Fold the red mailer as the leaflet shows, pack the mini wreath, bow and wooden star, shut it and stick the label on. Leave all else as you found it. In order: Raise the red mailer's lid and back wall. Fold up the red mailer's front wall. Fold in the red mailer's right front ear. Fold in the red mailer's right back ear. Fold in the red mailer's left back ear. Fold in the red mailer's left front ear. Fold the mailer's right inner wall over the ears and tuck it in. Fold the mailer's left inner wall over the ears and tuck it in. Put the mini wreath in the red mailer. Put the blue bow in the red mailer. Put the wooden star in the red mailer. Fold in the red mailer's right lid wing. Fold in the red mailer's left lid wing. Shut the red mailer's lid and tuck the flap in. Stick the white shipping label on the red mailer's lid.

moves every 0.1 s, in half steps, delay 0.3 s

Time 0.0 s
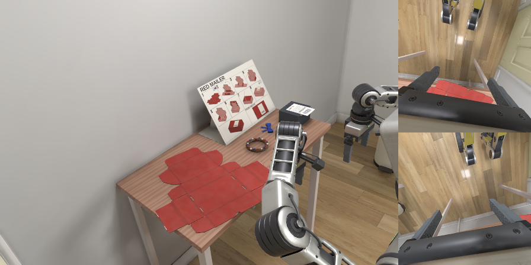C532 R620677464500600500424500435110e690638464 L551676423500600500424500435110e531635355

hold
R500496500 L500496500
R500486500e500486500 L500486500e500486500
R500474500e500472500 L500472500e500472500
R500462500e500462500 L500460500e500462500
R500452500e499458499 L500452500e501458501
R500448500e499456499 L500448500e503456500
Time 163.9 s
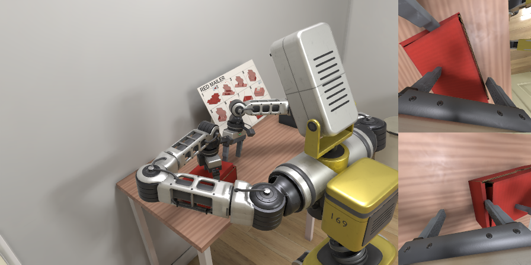C532 R515702504480595476441469425091e597658519 L494697471496600505529506404102e457639407

hold
hold
hold
L500524494
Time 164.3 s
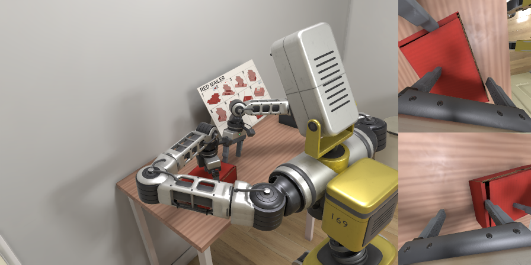C532 R515702505480595476441469425091e597658519 L494698471498600505529506404102e457641407

hold
hold
hold
hold
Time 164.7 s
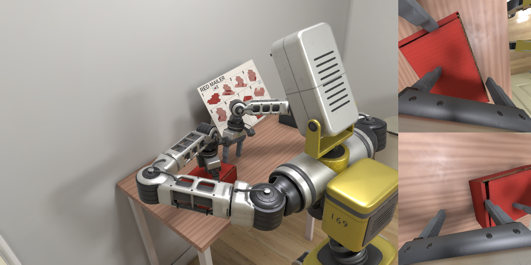C532 R515702505480595476441469425091e597658519 L494698471498600505529506404102e457641407

R501492501 L500478494
R509462505505504494493 L491444492490496496471
R542456525503520506500 L454444480494474497500e492472464
R585472549502538515493 L414468461499450499463e485482430
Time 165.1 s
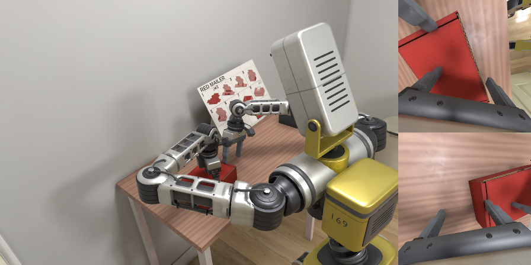C532 R515702505480595476441469425091e597658519 L494698471499600504529504404102e457641407

R605488562500546521500 L394484453500438500500e484498419
R608490562498548523493 L391488453500438500484e489506426
R607492564498548523500 L410490459497448500500
R607492564500546521494 L433494469499462501500
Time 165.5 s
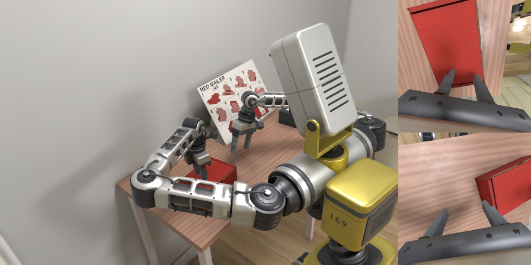C532 R524695510474594481432467434077e610656522 L484690466500600501546501411044e455637400

R607490564498546520500 L464498483499478501500
R608490565497548521493
R610490567498548523500
R610490567498548523494
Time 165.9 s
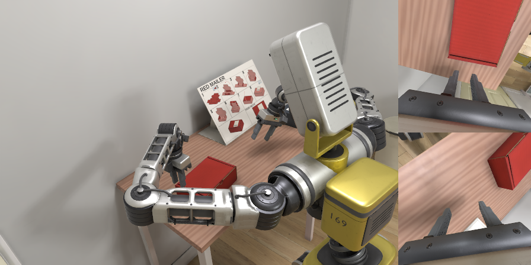C532 R550693525451587495419453464064e643657519 L464687457500600500577500437028e454638386

R610490567500546521500
R611492568500546521493
R613492569498548523500
R613494569498548523493e546468428
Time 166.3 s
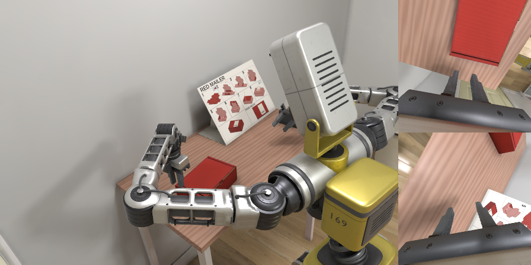C532 R573690539438578514421438494051e670652503 L464687457500600500578500438028e454638386

R613494569498548523500
R610498572498548523494
R607508575500548521500
R595520574500544518500
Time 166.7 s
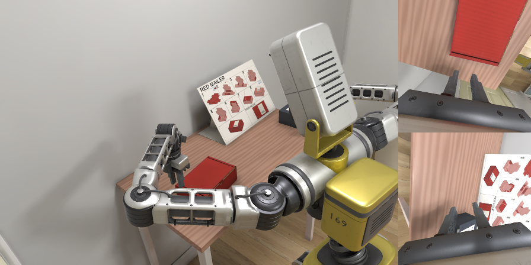C532 R597688554435567536436426521037e683643486 L464687457500600500578500438028e454638386

R551538557499528513500
R505548537
R487534518500502500500
R493514505
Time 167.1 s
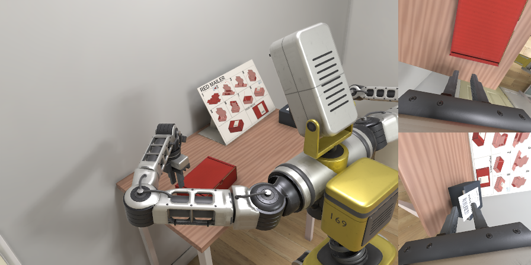C532 R619691570441558556458418539031e687640478 L464687457500600500578500438028e454638386

hold
hold
hold
R500500500
